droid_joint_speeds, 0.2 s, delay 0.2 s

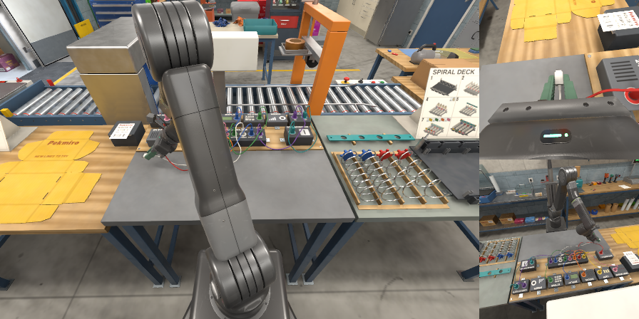R joints -26 38 88 64 49 -105, 482 347 911, 0 76 -66, 100 0 0, 17. Torso joints 408. Base. Head 0 45. Camera -87 2 1452, 71 0 -71, 0 -100 0

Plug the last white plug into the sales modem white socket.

[0.32, -0.31, 0.10, -0.50, 0.30, 0.21, 1.00, 0.000, 0.000, 0.000, 0.00, 0.00, 0.00]
